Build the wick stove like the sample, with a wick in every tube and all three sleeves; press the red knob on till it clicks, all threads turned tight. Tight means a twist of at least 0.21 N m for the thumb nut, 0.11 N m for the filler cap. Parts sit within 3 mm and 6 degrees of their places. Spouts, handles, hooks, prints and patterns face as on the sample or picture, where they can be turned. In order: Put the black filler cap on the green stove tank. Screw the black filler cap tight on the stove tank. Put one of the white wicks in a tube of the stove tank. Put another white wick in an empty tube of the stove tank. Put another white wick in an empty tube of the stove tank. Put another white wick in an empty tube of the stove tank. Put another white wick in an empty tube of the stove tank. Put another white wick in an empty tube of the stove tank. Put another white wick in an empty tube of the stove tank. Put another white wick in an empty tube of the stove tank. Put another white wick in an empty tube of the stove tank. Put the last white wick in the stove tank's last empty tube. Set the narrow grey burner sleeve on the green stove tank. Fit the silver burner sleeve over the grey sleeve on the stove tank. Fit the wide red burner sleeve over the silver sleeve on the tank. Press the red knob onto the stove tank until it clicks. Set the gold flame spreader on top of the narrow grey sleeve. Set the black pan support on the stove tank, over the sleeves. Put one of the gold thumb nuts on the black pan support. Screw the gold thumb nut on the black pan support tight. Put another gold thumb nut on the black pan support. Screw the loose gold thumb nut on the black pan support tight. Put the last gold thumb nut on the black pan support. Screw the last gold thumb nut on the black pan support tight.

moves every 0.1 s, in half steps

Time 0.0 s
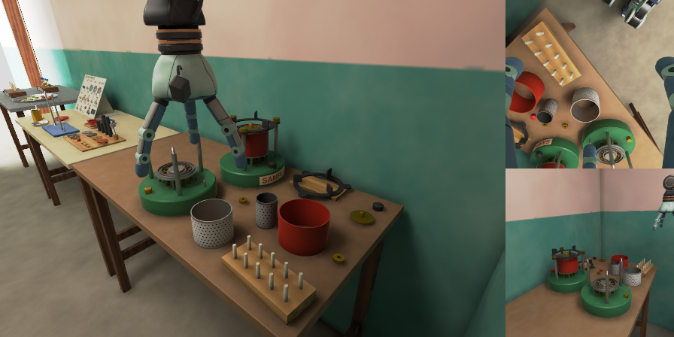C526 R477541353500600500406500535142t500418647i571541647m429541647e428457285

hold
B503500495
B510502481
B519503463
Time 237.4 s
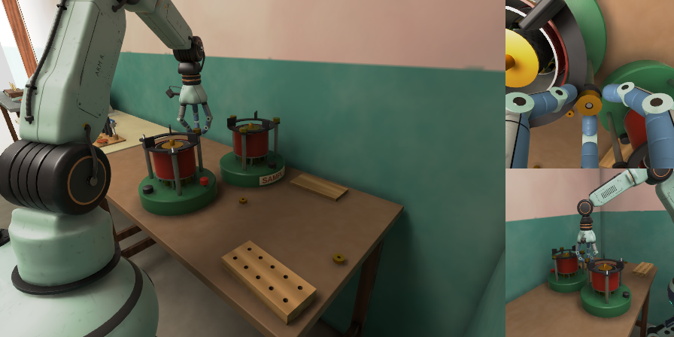C526 R452571481500600501570499572033t500476646i521512646m479513647e435473403

R500500500500390500500
R500500500500390500500
R500500500500390500500
R500500500498390500500
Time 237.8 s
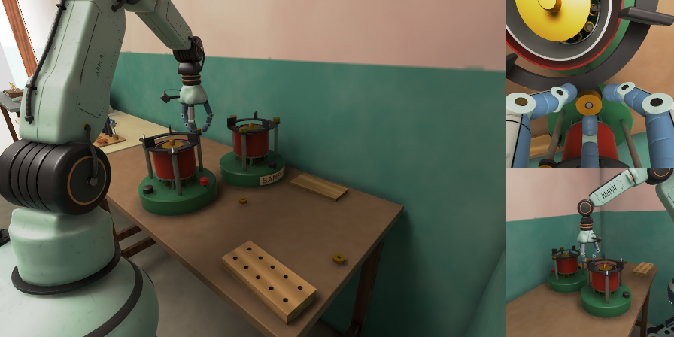C526 R452571481500600501495499600033t500476647i521513646m479513647e435472403

R500500500498388500500
R500500500500390500500
R500500500502390500500
R500500500500390498500
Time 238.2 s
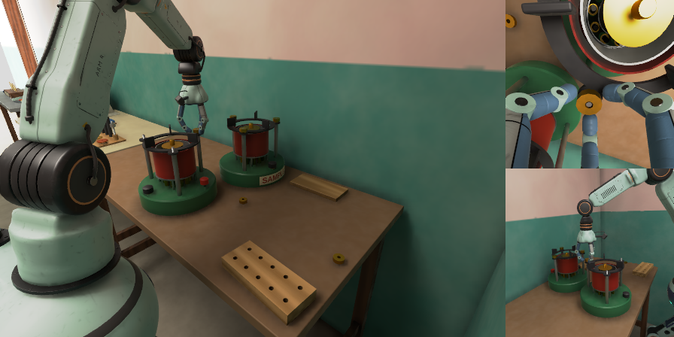C526 R452571481500600501423499564033t500476647i521513646m479513647e435473403

R500500500500388498500
R500500500500390500500
R500500498500392500500
R500500500500392500500
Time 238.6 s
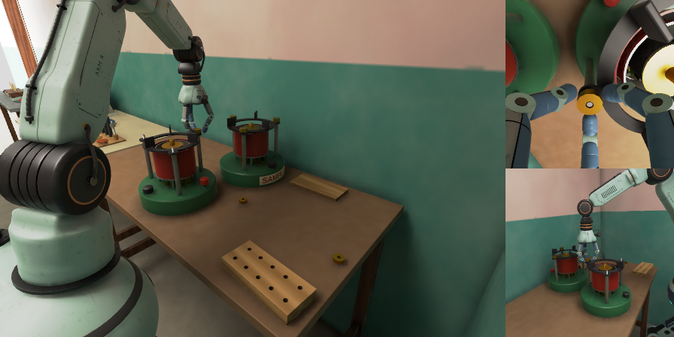C526 R452571481500600501401500486033t500476647i521513646m479513647e435473403

R500500500500390500500
R500500500500390500500
R500500500500398500500
R500500500500434498500
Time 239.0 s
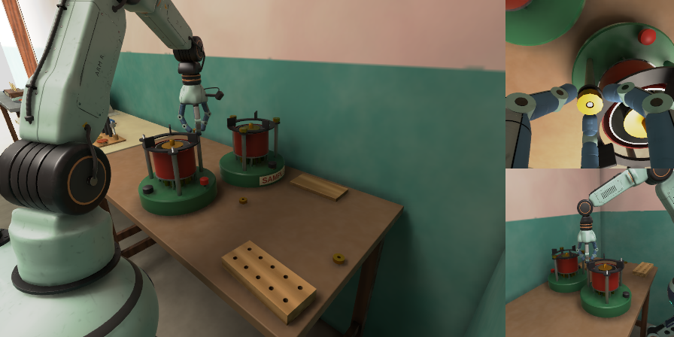C526 R452571481500600500441500419033t500476647i521513646m479513647e435473403

hold
R500500500500496500500
hold
hold
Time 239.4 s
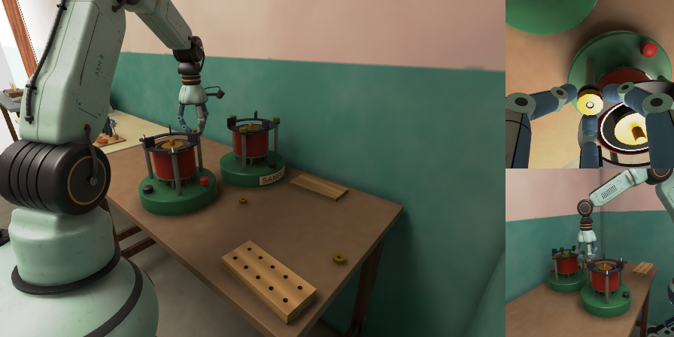C526 R452571481500600500450500413033t500476647i521513646m479513647e435473403

Rt500506500i497498501m505497500
R500500500500502500500
Ri496497500
R500500500500506500500t500503498i497498498m503498498
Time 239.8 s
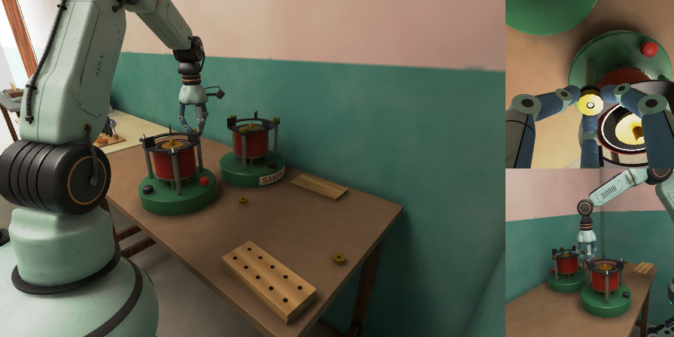C526 R452571481500600500449500414025t500480647i518511647m483510647e435473403

R500500500500544500500t500502499i498498499m502499499
R500500500500584500500i497498499
R500498500500602500500t500502499m502498499
R500498500500606500500t500509496i488496495m510493495
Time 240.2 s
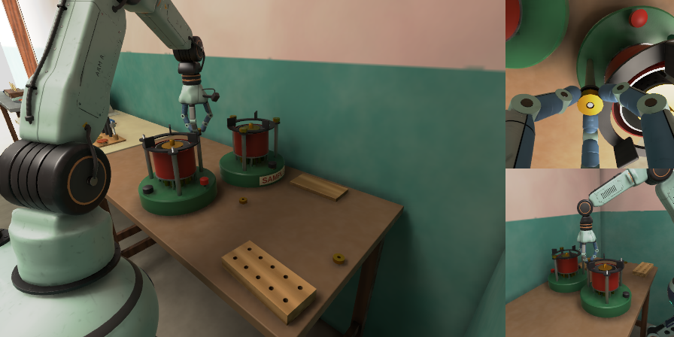C526 R453570481500600500409500459024t500481647i519509647m483511646e435473403

R500500500500606500500t500515493i481492490m518488490
R500500500500606500500t500516492i479491488m519487488
R498498500500608500500t500514493i480492489m518488489
R498498500502608500500t500513494i482493490m516489490
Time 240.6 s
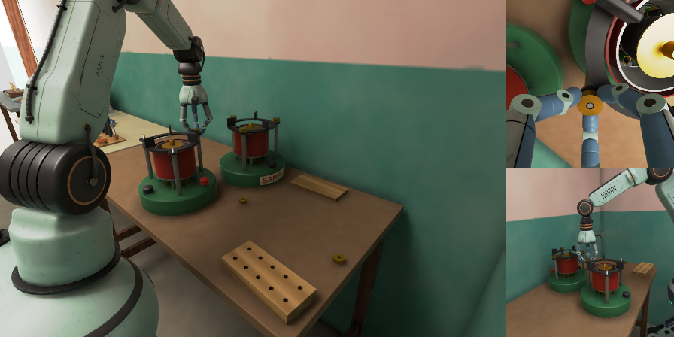C526 R453571481500600500407500537021t500482646i517508646m484510646e435473403

R498498500502606500500m517489490
R500498502500606502500
R500498502500606502500i482494491
R500498502500608500500
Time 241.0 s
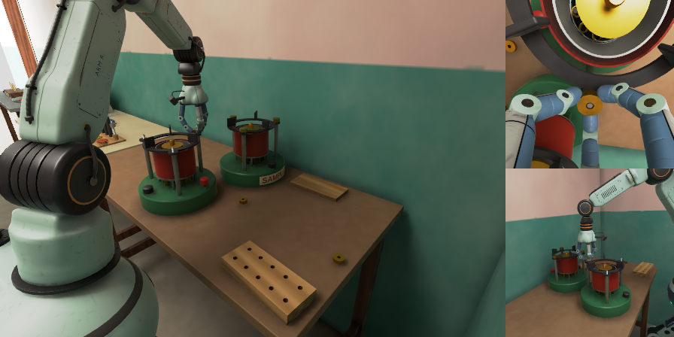C526 R452571481500600501461499592021t500482646i517508646m484510646e435473403

R500498502500606500500
R500498502500608500500
R500498502500608500500
R500498502500608500500
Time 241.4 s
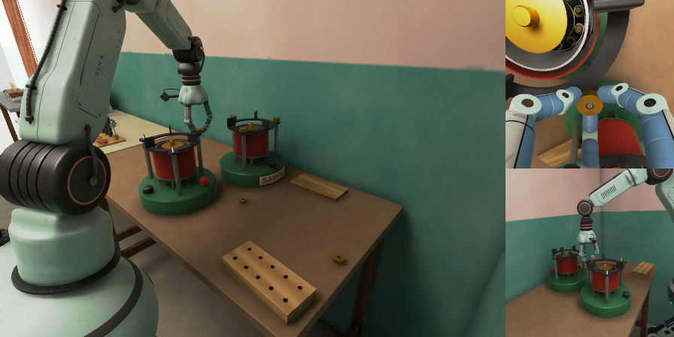C526 R452571481501600500531500595021t500482646i517508646m484510646e435473403

R500498500502606500500t500513494i482495491m516489490
R500498500502606500500
R500498500502608500500
R502498500500604500500
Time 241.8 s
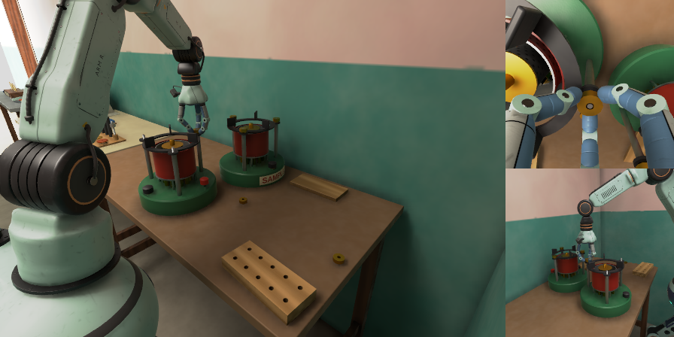C526 R452571481501600501590499545021t500482646i517509646m484510646e435473403

R502498500500582502500t500511495i485496493m515490491
R502498500500560500500t500508496i487498494m512491493
R500498500500548500500
R500498500500546500500t500510496i485497494m514490493
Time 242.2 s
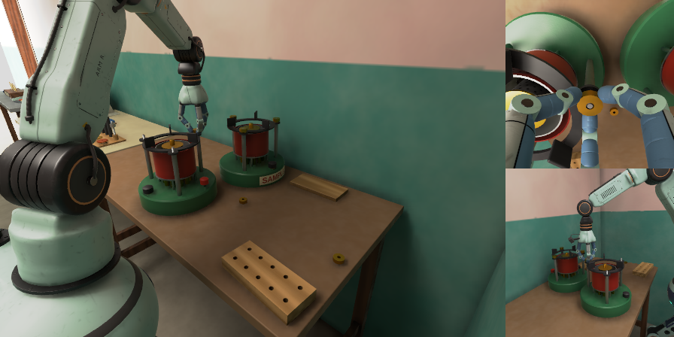C526 R452571481500600500600500491022t500482646i517509646m484510646e435473404

R500498500502546500500t500511495i484496493m515489491
R500498500502546500500t500513494i481495491m518488489
R500498500500548500500t500514493i480494489m519487488
R500498500500548500500i479494489m519486488
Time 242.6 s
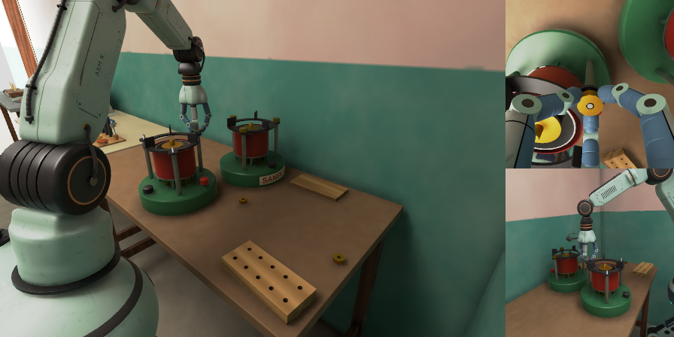C526 R452571481500600501590500457021t500483646i517508646m485511646e435473403

R500498500500546500500i479495490m517486489
R500498500500546500500t500513494m517485489
R500498500500548500500m516484489
R500498500500548500500
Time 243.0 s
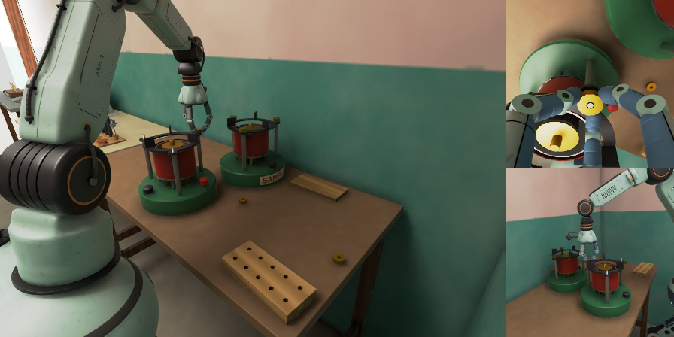C526 R452571481500600501571500429021t500482646i516509646m487513646e435473403

R500498500500548500500t500513494i481495490m513482490
R502498500500548500500t500512494i481495491m511482490
R502498500500546500500i482496492m510481491
R500498502500544500500i483497492m509481491
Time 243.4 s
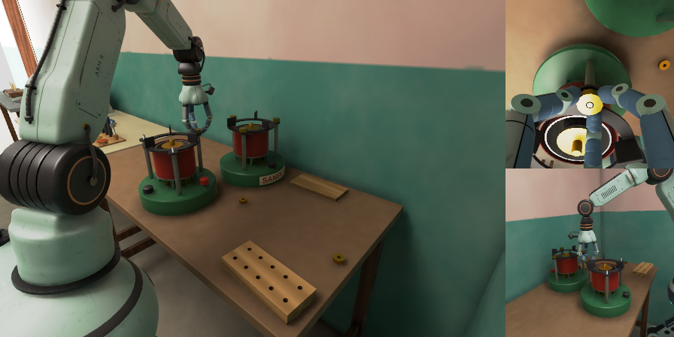C526 R452571481500600501543501410021t500481646i517509646m488514646e435473403

R500498502500528500500m509480491
R500498502500512500500t500514494i481498492m509478490
R500498500t500515493i481498491m509477489
Rm510476489
Rt500512495i486499494m510483492
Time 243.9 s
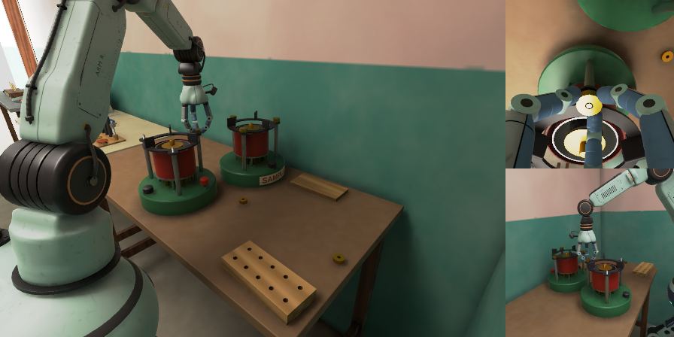C526 R453571481500600501535501406021t500481646i515508645m487514646e436473403

Rt500504498i496500498m503494498
R498498500500500500500t500499500i501500500m499500500
Rt500497500i503502500m497501500
R498498500t500495500i504502500m495501500
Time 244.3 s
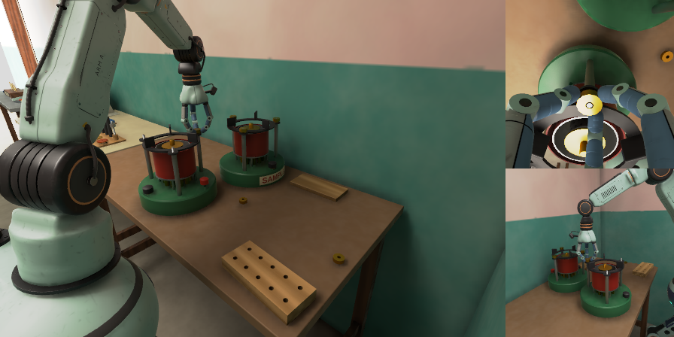C526 R453571481500600501535501406026t500479647i518509646m486516646e435472403

Rt500489500i510507500m488503500
R500496500t500491500m488501501
R500482500500494500500t500495500i506504501m492500501
R500466500500486500500m496498500
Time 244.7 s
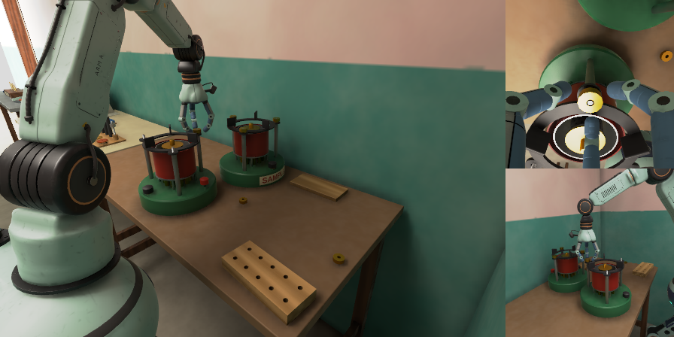C526 R452569481500600501537501407045t500469647i526515646m475517647e435472402

R504458496500476500500
R510460492500468500500
R522474484500462500500
R532494475500462500500
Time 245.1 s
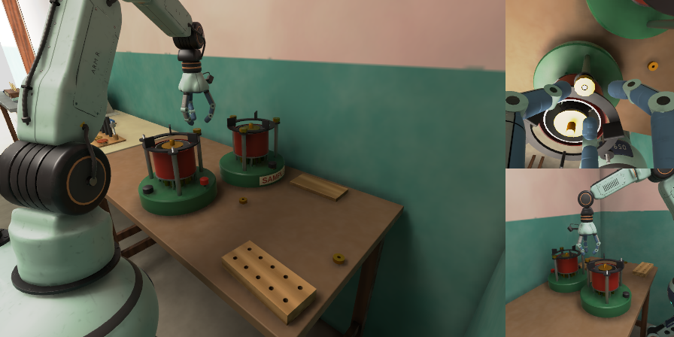C526 R455561479500600501556501417046t500469647i527515647m473516646e435470399

R539508467498460500500
R543518465498460500500
R545520463500462500500
R545520463500462500500
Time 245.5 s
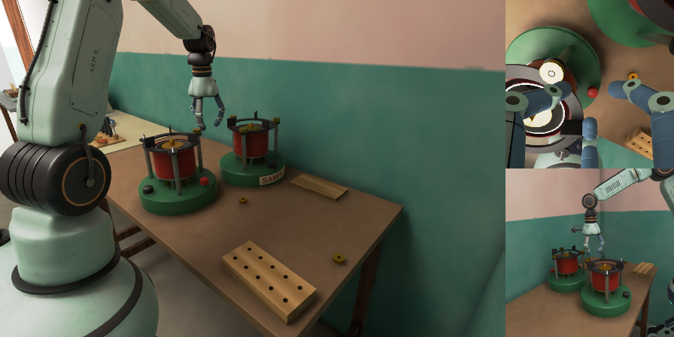C526 R464564472500600500578501437046t500469647i527515647m473516646e437469396

R545520463500462498500
R545520463500460498500
R545520463500460500500
R545520463500462500500
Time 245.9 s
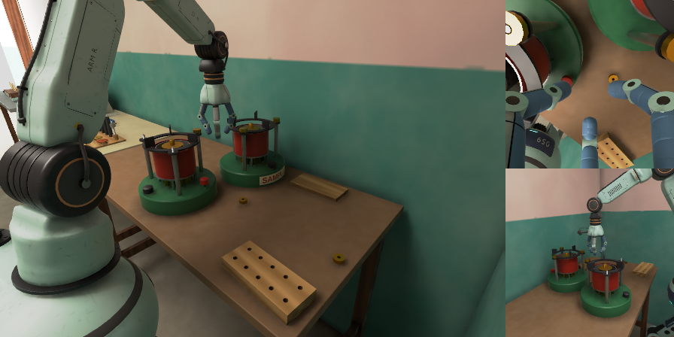C526 R472568465500600501591500460046t500469647i527515647m473516646e440468393

R543522463500462500500
R541522467500462500500
R537526469500462500500
R534530473500462498500
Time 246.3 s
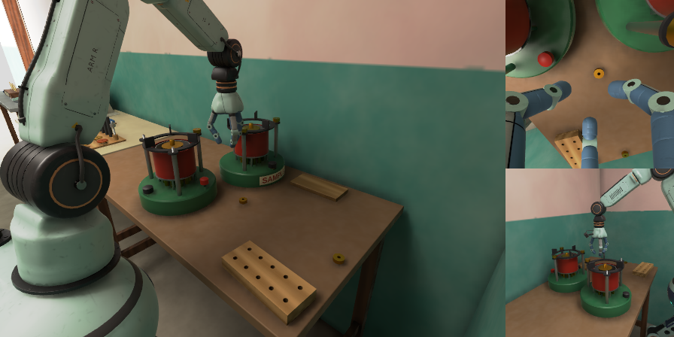C526 R482573457499600501599501487046t500469647i527515647m473516646e443468392

R530534475500460498500
R526538480500460500500
R522542482498462500500
R520546486500462498500
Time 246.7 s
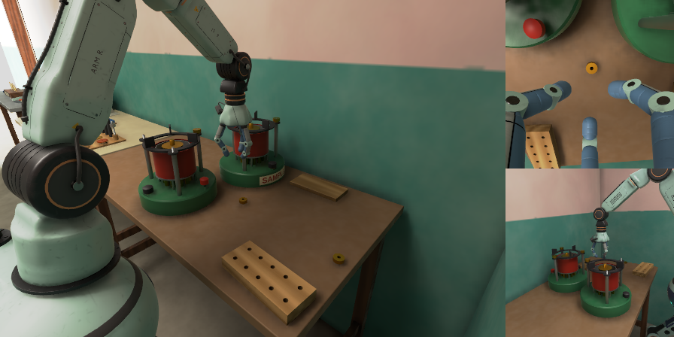C526 R489582452499600500598501520046t500469647i527515647m473516646e447470393

R516548490500462498500
R510550490500462500500
R506556494500460500500
R504558498500460500500
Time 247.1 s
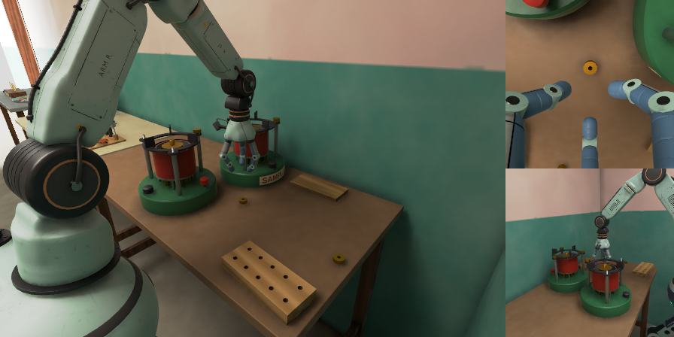C526 R491593450500600500588500548046t500469647i527515647m473516646e451474397

R502560500500462498500
R500562500500462498500
R498560500500462500500
R500556500500464500500
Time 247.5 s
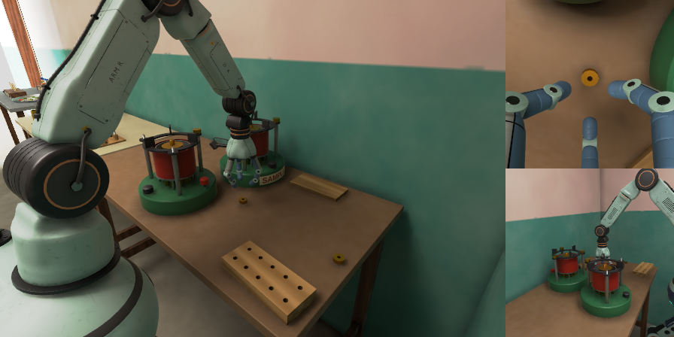C526 R491606450500600500570500571046t500469647i527515647m473516646e455479404

R500544500502472500500
R500532500502482500500
R500514498500490500500
R500504500
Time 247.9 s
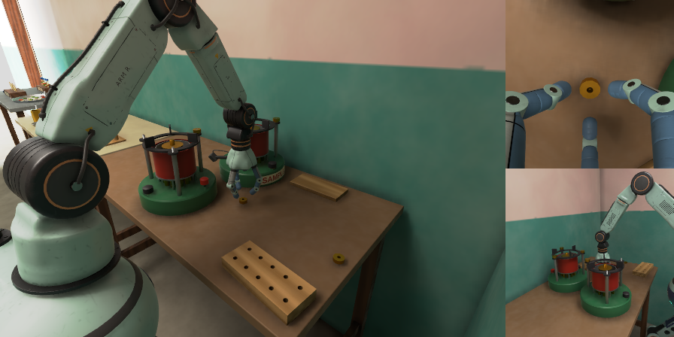C526 R491614450500600500558500581046t500469647i527515647m473516646e458483407

hold
hold
R500516500t500506500i494497500m505497500
R500532500t500512500i489494500m510494500
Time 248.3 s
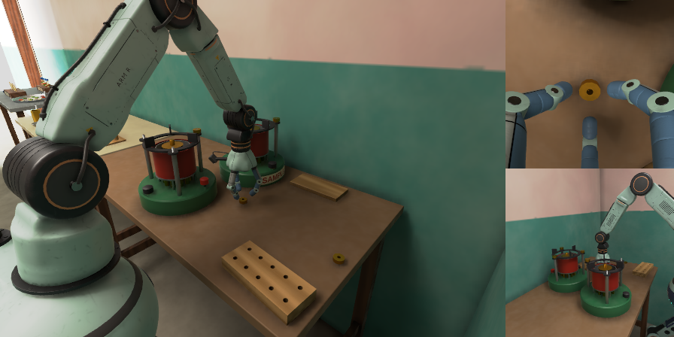C526 R491616450500600500558500581040t500472647i524514647m475514647e458484407

R500540500t500511500m510494500
R500536500t500504498i494497498m505497498
R500522500t500503500i497499500m503498500
Rt500505499i495497498m505497498
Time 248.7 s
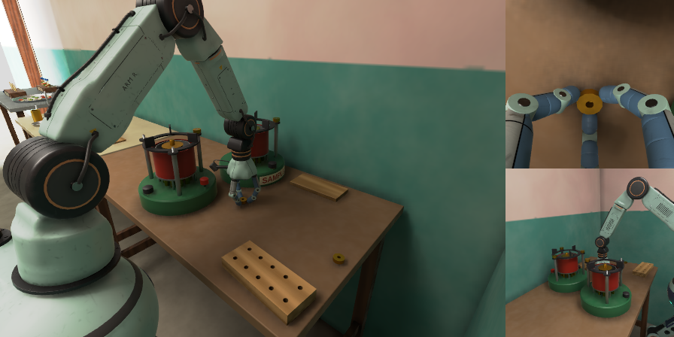C526 R491622450500600500558500581025t500480646i517510647m482510646e460488410

Rt500509497i490494496m510495496
Rt500509496i488493494m511494495
hold
Ri489493494
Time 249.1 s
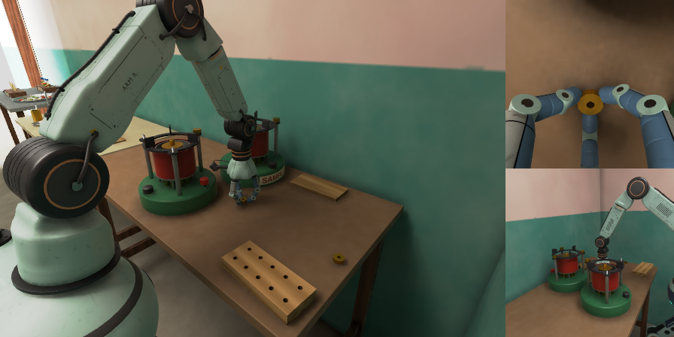C526 R491622450500600500558500581022t500482646i516510646m483510646e460488410

hold
R500498500
R500484500500494500500
R500466500500484500500
R500452500500474498500
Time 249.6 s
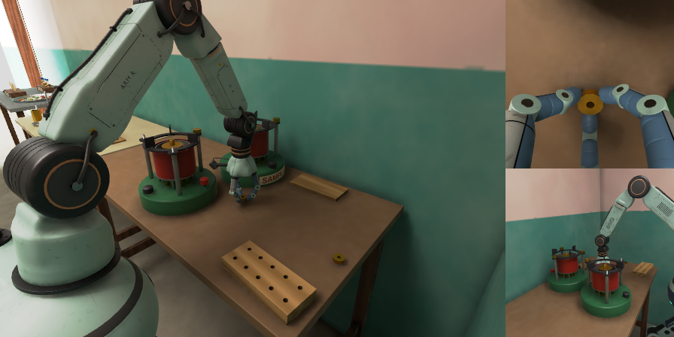C526 R491618450500600500554500584022t500482646i516510646m483510646e459486409

R500446500500466500500
R498442500500464500500
R496442498500464500500t500509496i489492494m511494495
R490446498500462500500t500510496i487491493m513493494
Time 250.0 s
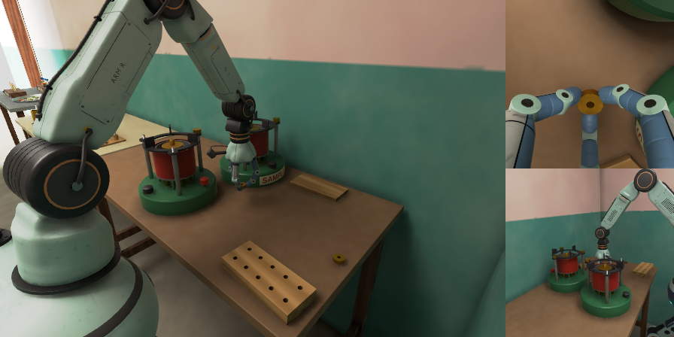C526 R491606450501600501530499595022t500482646i516510646m483510646e455479403

R486448496500462500500t500511495i485490492m514493493
R480452494500464500500t500512494i484490491m515492492
R474454494498464500500
R468456495498462500500
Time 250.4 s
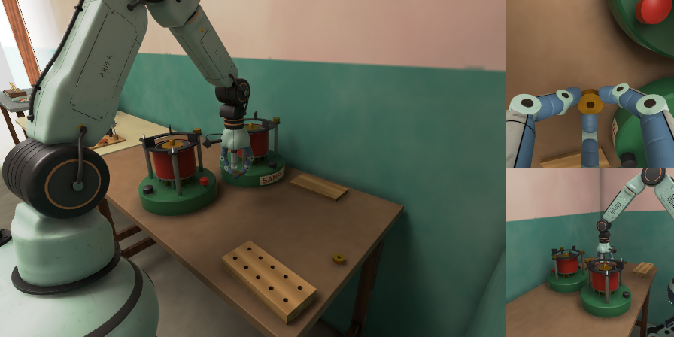C526 R487595449501600501502499600021t500482646i517509646m484509646e449473397

R466458493500464502500t500510496i486492493m512494494
R464460491500464502500t500508497i489493495m509495496
R460460491500462500500
R458462491500462500500i489493494
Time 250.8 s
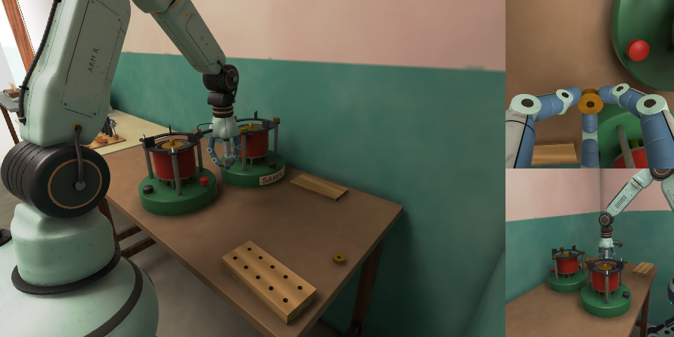C526 R480588447500600501478499597022t500482646i517509646m484509646e443467391

R458462491500464500500
R458464491498464502500
R456464491498462502500
R456464491500462500500
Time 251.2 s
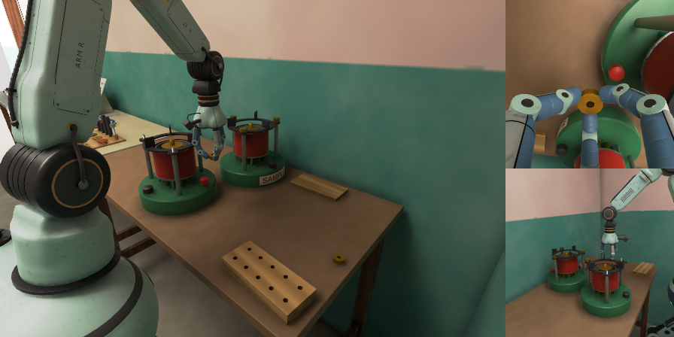C526 R469578445500600500448500585022t500481646i517509646m484509646e436463383

R456464491500464500500
R456462489500464502500
R456464489500464502500
R456464491500464500500
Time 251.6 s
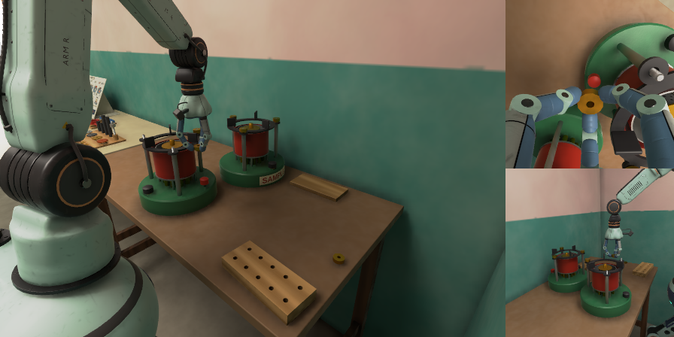C526 R459570443500600501427499568022t500481646i517509646m484509646e431460375

R458464491498464500500
R456462491498464500500
R456464491500464502500
R458470491500462502500
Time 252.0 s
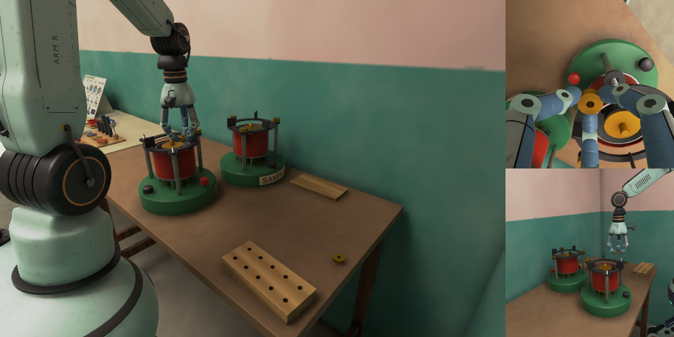C526 R450562441500600500411500545022t500481646i517509646m484509646e428458367

R464478493500462500500
R472496494500464500500
R480512496500466500500
R490520498500472500500
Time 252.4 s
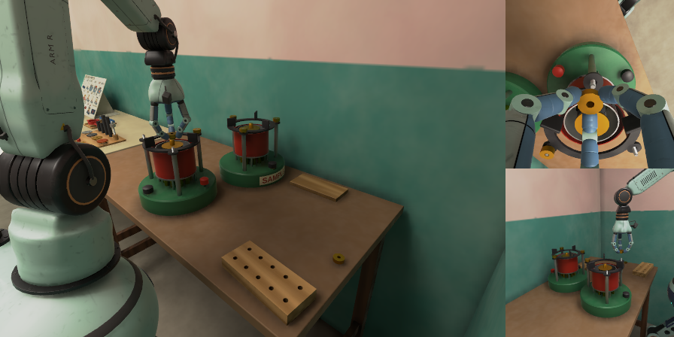C526 R443561439500600501402500519022t500481646i517509646m484509646e427457364

R496522498500480500500
R500514500
hold
R500500500500500500500
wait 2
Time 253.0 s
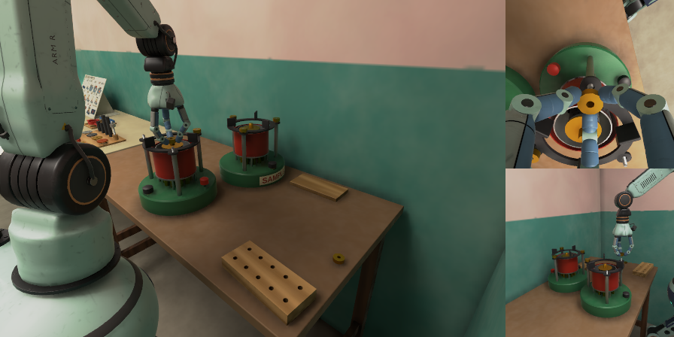C526 R443564439500600501401500510022t500481646i517509646m484509646e427458365

R500506500
R500512502
R500514502
R498512500
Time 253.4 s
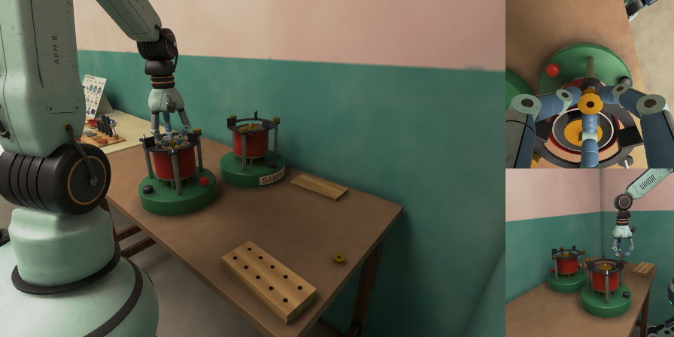C526 R443566439500600500401500510022t500481646i517509646m484509646e427458366

R498512500
R500512500
R500514500
R500512498
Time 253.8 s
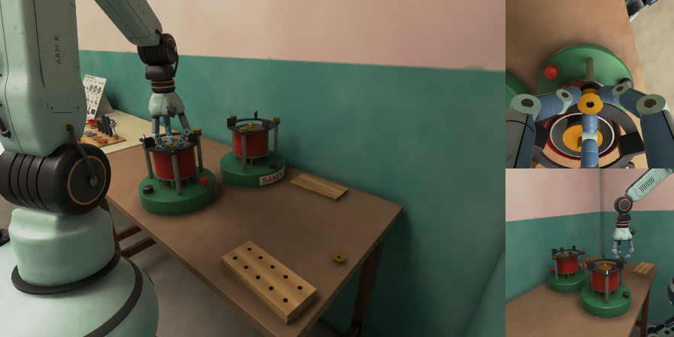C526 R443569439501600500401500510022t500481646i517509646m484509646e428458368

R500508498
Rt500510495i489493494m510496495
Rt500511495i487492493m512495494
Rt500512494i486491492m514494493
R500502500500506500500i485490492
R500502500500542500500
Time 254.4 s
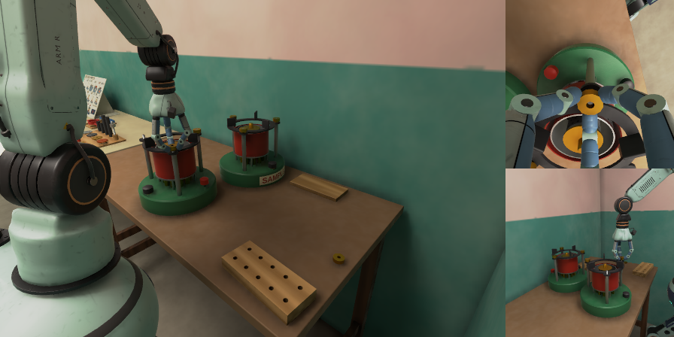C526 R443569439501600501401501512021t500482646i517509646m484510646e428458368

R498502498500582502500m514493493
R498502498500600502500
R498502498500604500500
R498502500500604500500
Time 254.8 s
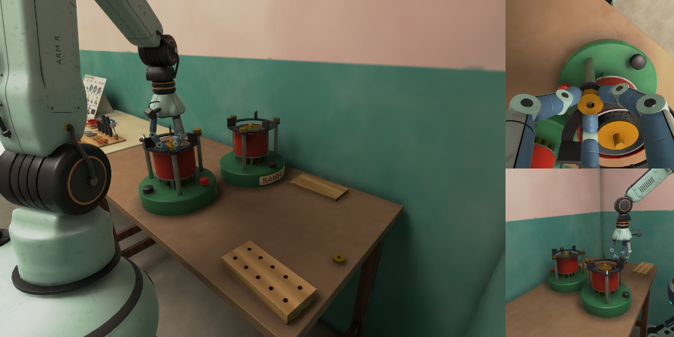C526 R443569439500600501430500571021t500482646i517508646m484510646e428458368

R498502500500604500500
R498502500500606502500
R498502500500606502500
R498502500500604500500i484492491m513493493
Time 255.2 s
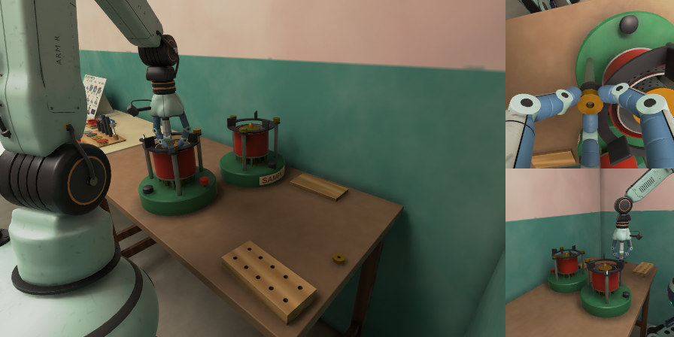C526 R443570439500600501500499600021t500482646i517508646m484510646e428458368

R498502500500604500500
R498502500500604500500
R498502502500604500500
R500502502500604500500
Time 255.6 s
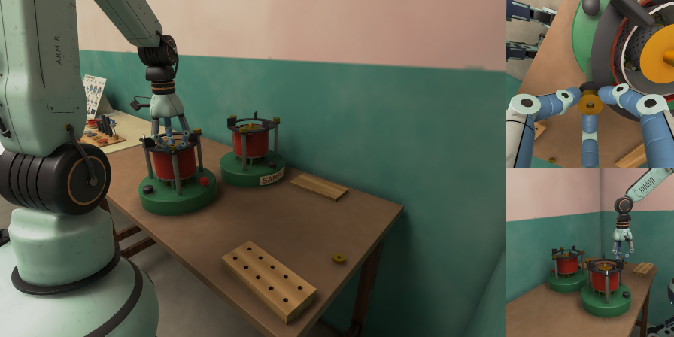C526 R443570439500600500569499572021t500482646i516509646m484509646e428458368

R500502502502604500500
R500502502502602500500
R500502502500602500500
R500502502500604502500
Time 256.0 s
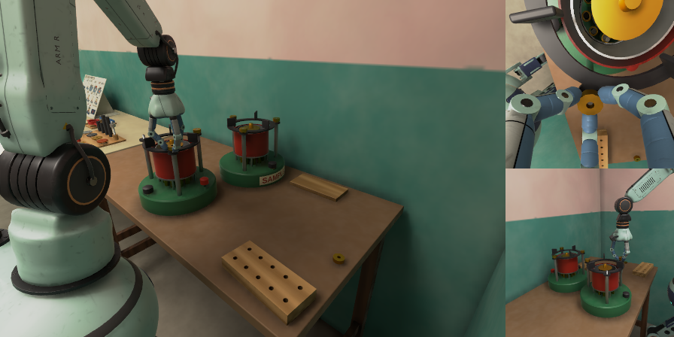C526 R443570439501600500600499503021t500482646i516509646m484509645e428458368

R500502502500604500500
R500502500500602500500
R500502500500602500500
R502502500500604500500
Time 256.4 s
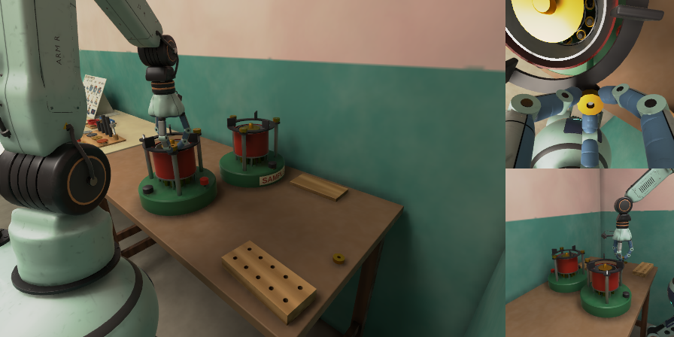C526 R442570439500600500580500440021t500482646i517509646m484510645e428458368

R502502500500604500500
R500502500500604500500
R500502500500596500500
R502502500500560500500
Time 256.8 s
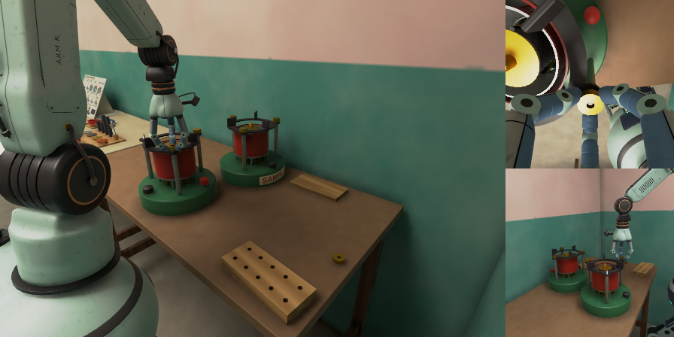C526 R442570439500600501516501401021t500482646i517509646m484510645e428458368

R500502500500522500500
hold
hold
Rt501509496i488493494m510494495
